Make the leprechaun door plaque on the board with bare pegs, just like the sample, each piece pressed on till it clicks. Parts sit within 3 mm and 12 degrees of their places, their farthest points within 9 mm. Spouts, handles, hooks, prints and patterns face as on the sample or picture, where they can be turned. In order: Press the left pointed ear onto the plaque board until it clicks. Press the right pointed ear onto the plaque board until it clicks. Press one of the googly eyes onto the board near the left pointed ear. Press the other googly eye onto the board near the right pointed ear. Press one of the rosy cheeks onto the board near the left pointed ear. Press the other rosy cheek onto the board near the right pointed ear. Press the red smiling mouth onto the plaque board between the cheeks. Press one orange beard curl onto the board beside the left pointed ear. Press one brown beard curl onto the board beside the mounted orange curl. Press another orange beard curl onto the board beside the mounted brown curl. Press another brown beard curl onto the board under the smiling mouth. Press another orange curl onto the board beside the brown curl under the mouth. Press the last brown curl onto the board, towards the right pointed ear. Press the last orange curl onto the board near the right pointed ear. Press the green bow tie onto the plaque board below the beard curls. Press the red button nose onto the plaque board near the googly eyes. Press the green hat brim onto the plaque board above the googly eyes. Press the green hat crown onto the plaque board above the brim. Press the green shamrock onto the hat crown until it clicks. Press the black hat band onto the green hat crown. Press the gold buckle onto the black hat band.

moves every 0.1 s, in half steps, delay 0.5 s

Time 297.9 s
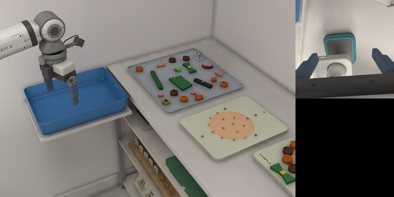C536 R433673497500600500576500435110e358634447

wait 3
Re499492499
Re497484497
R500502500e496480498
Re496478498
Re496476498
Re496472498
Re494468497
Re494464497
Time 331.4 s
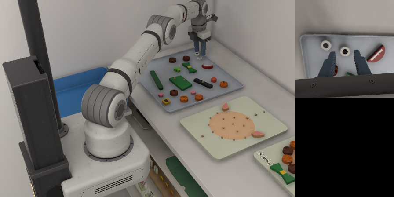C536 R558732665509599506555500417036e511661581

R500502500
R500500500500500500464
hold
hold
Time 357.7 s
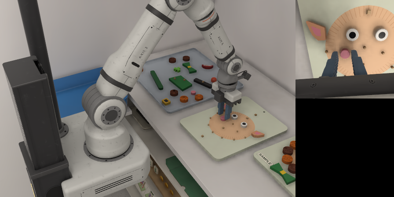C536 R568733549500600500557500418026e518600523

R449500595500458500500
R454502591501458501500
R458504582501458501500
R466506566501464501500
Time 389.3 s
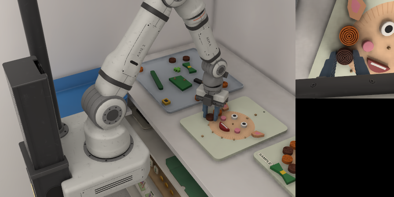C536 R557739549501600500585499448032e517600524

R504464513500502500500
R514466539500504500500
R525476566499506501507
R533486586499508501500
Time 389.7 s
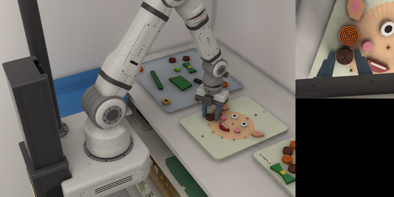C536 R557738549501600501585500448039e517600524

R535494598500508500500
R535498601500510500500
R537498599500510500500
R538500598501510499500
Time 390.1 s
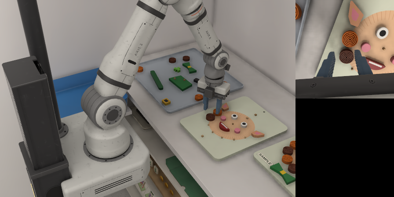C536 R560731556500600501584500446039e514598525

R538500601501510499500
R538500601501510499500
R535502595500508500500
R532506585500508500500
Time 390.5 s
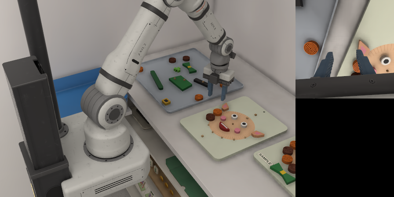C536 R566730574500600500580500441046e516604533

R524508568501508499500
R518510546501506499500
R510508526503504500500
hold
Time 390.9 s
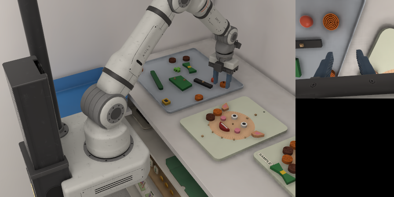C536 R575730597500600500576500435046e521616546

hold
hold
hold
R499518501
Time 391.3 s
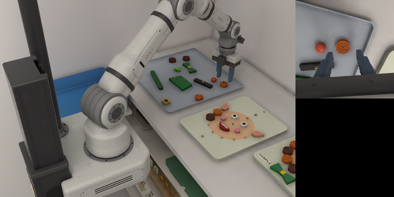C536 R579732608500600500573500431046e524624552

R499536501
R499540501
R500530500
R500516500
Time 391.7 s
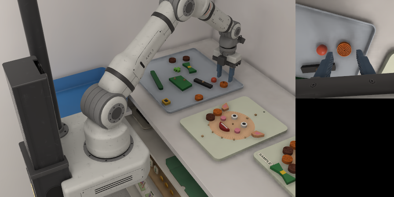C536 R579732608500600501572500431046e524624552

R500510500
hold
hold
R499498499500500500460
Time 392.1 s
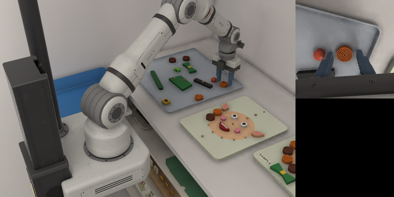C536 R579738609500600501572500431046e525627554

R499498499500500500460
R500500500500500500460
R500500500500500500460
R500500500500500500466
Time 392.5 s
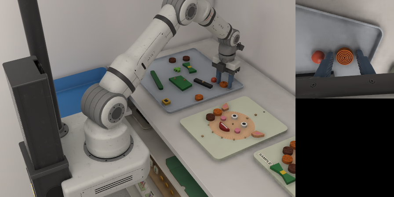C536 R579740609500600501572500431046e526629554

hold
R500496500
R500476500
R499456496
R490452474
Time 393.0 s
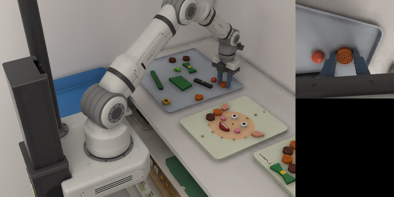C536 R579740609500600501572501431033e526628554

R480460448
R472474422499502501500
R467484408
R465494399500502500500
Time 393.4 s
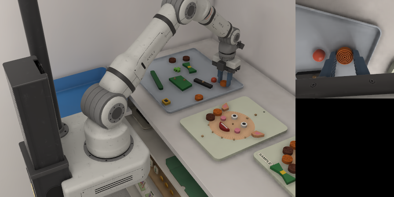C536 R579736608500600501572500431033e525626553

R462496399499502499500
R462498399
R463500401499502501500
R465500399
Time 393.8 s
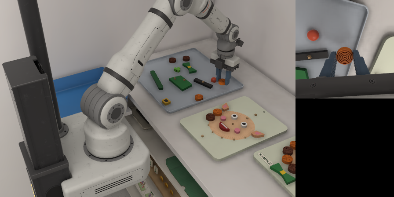C536 R574730594500600501572501430033e521614544

R463500398500502500500
R462500399500502500500
R463500401499504501500
R469504409
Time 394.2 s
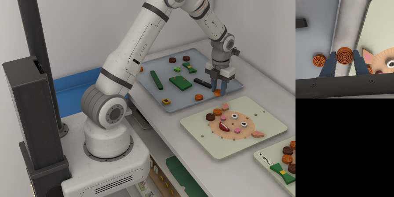C536 R566730573501600501571500430033e516604533

R471510421
R478514444
R486512464499502499500
R495508483
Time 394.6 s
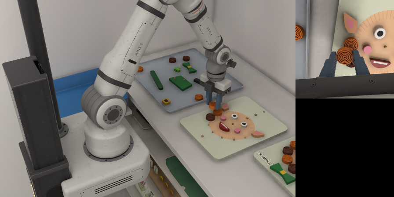C536 R559730552500600501570501428033e512597523

hold
hold
hold
R500508500
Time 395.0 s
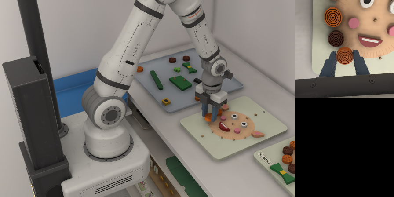C536 R554733539500600500569500428033e512595517

R500516500
R501518501
R501512501
R500510500
R499510499
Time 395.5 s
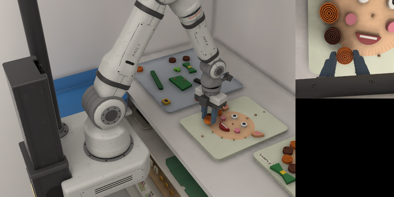C536 R554733539501600500569500427033e512595517

R500514500
R500516500
R500518500
R500524500
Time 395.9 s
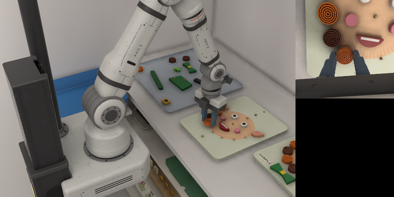C536 R554736539501600500569500427033e514596518

R500526500
R500524500
R500512500
R500502500
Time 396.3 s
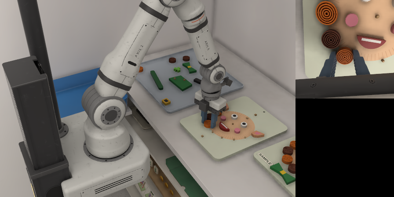C536 R554738539501600500569500427033e516598519

R500500500
hold
hold
R500500500501500501510
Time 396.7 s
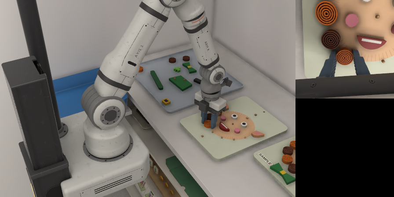C536 R554739539501600500569500427033e516598519

R500500500501500501506
hold
hold
R500488500
R500472500
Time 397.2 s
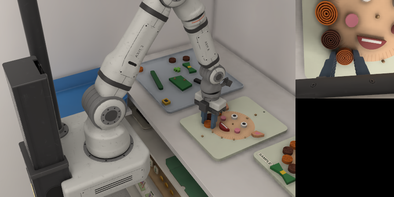C536 R554739539501600500569500427033e516598519

R498462515499498499500
R495464545499496499500
R494476579500494500507
R491486600500494500500
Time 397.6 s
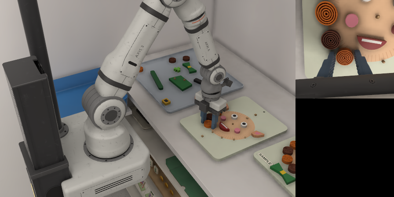C536 R554739539500600501569500427039e516598519

R490494610500492500500
R491498614501490501500
R491500614501490501500
R491500614501492501500
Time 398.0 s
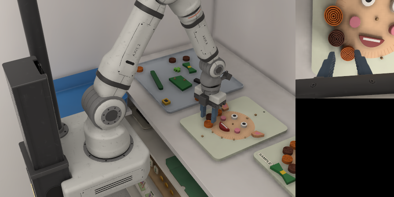C536 R554731545501600500570499429039e510595521

R489500616500492500500
R489500616500490500500
R491500614501490499500
R491500614503492500500
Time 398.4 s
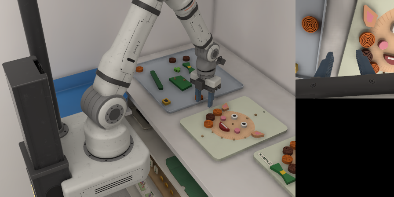C536 R552730565501600500574500432046e509597529

R489500613501492501500
R489500613501490501500
R491500614501490499500
R491500614501492499500
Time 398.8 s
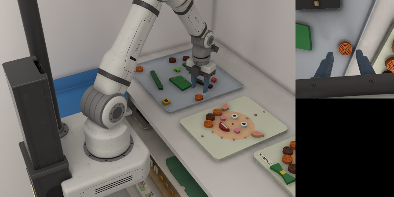C536 R550730589500600500578500437046e508604542

R491500614500492500500
R491500614501490501500
R491500614503490500500
R491500614501492499500
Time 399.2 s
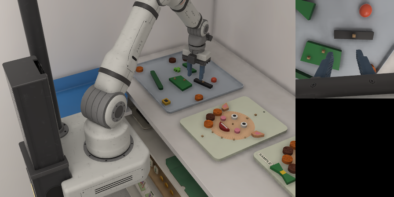C536 R547730613500600500582500443046e507612554

R491502609501492499500
R491504600501490499500
R494506579503492500500
R495510556501494501500
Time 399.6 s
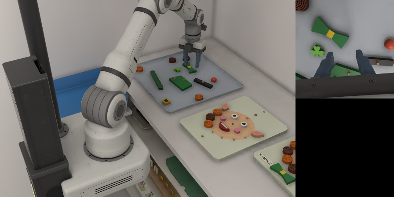C536 R545730636500600500585500448046e506625566

R500508533
R501504516501498499500
hold
R499498499
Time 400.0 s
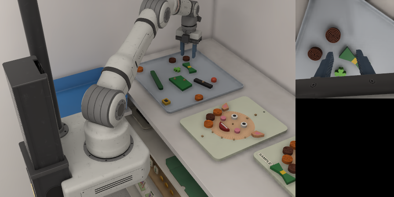C536 R543730659500600500589500454046e505645578

hold
hold
R500518500
R499536499500502500500
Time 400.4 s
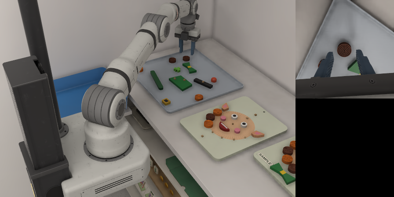C536 R543732667500600500590500457046e505659583

R499540499
R500528500
R500516500
R500510500
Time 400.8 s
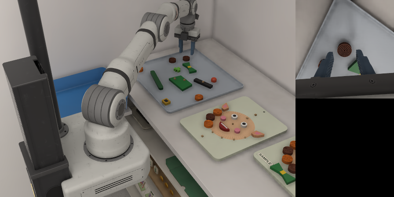C536 R542732667500600501590500457046e505659583

hold
hold
R500498500500500500460
R500498500500500500460
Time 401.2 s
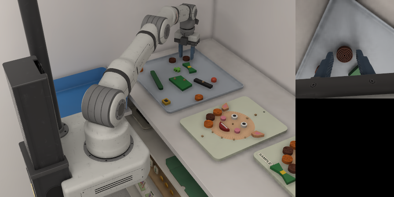C536 R542739667500600500590500456046e505662583

R499500499500500500460
R499500499500500500466
hold
hold
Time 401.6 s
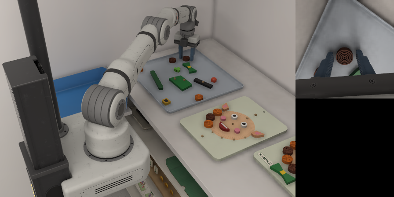C536 R542740667500600501590500456046e505662583

R500498500
R500482500
R502466496
R503454473
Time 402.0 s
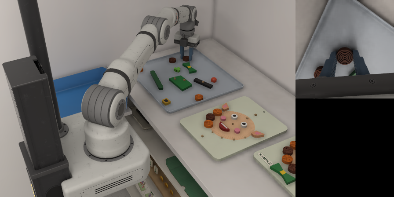C536 R542740667500600501590500456032e505662583

R505454446
R508464417
R510480396
R511492384
R511496382
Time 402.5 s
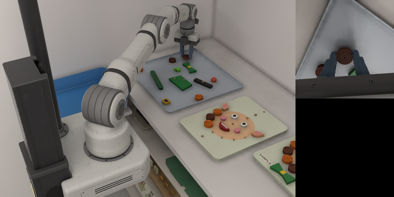C536 R542737667500600501590500456032e505660583

R509500383
R509500386
R511500384
R511500384
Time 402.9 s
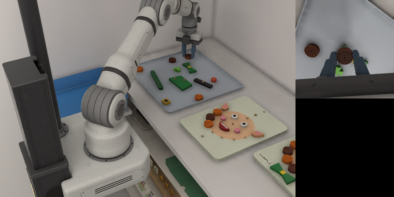C536 R545730648500600501590500456032e506631570

R511500384
R509500386
R509498386
R511498384
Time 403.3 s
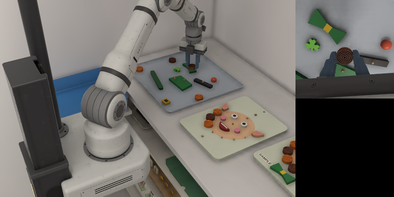C536 R547730624500600501590500456032e507616558

R512500386
R512500386
R511500387
R511498384
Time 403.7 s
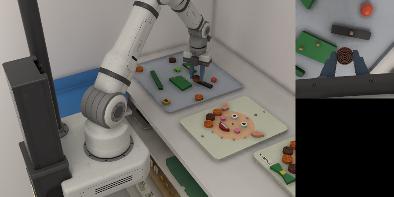C536 R549730603500600501590500456032e508608549

R511500384
R512500386
R511500387
R511500387
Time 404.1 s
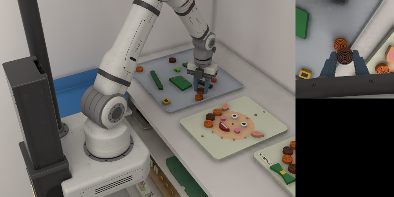C536 R552730576500600501590500456032e509599533

R510504396
R510510410
R506514435
R503514459
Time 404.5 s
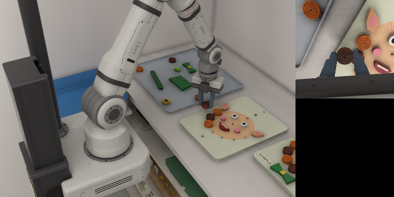C536 R554730552500600501590500456032e510595521

R501508480
hold
hold
R501500501
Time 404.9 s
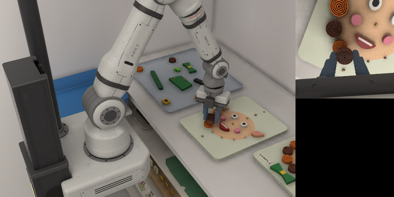C536 R556732532500600501590500456032e512594512

R501502501
R501508501
R501514501
R501516501
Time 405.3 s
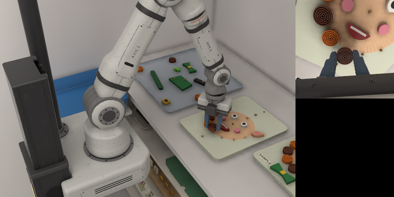C536 R556733528501600500590500456032e513594511

R500512500
R500510500
R500510500
R500514500
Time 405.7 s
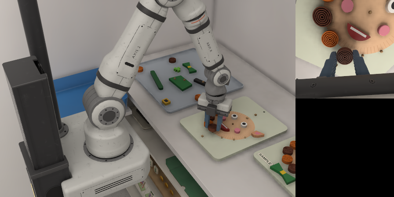C536 R557735528501600500590500456032e515595512

R500516500
R500518500
R500524500
hold
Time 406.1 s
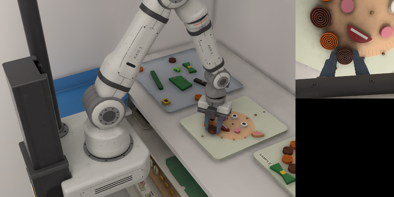C536 R557737528501600500590500456032e517596513

hold
R500512500
R500502500
R500500500
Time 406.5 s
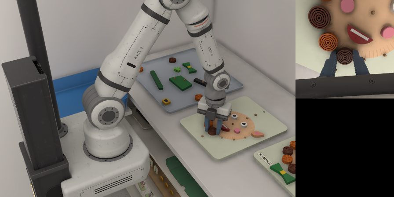C536 R557738528501600500590499456032e518597513

hold
hold
R500500500500502500510
R500500500500502500507
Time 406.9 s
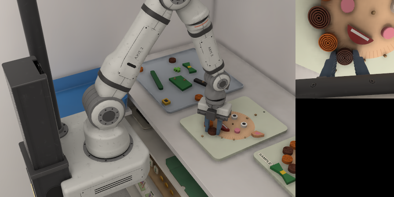C536 R557739528501600500590500456032e518597513

hold
hold
R500490500
R500472500
R498462515500494500500
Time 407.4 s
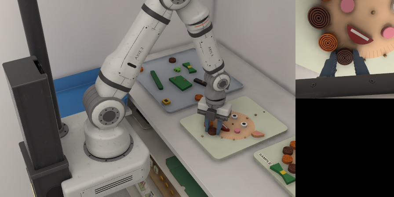C536 R557739528501600500589499455039e518597513

R494464546500486500500
R491476579500476500507
R489486600500466500500
R487494610500462500500
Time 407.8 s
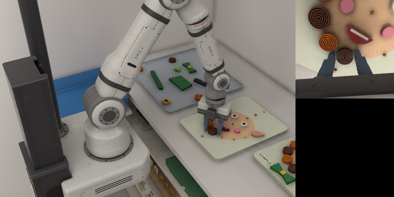C536 R557736528501600500589500455039e516596513

R485498614501460501500
R486500615501460501500
R488500614500462500500
R488504608500462500500
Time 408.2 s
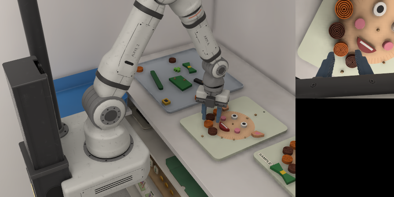C536 R555730543501600500595499470046e510594518

R489506600501460501500
R491508579501466501500
R493510555501476499500
R496508531501486499500
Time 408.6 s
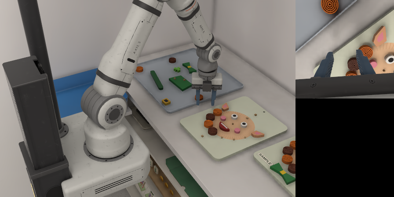C536 R553730563500600500600500495046e509597527

R498504513
R500500503501498501500
hold
hold
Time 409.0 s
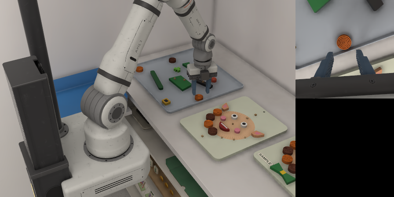C536 R550731582500600500598500520046e509602538

hold
R499520499
R499538499
R499540499
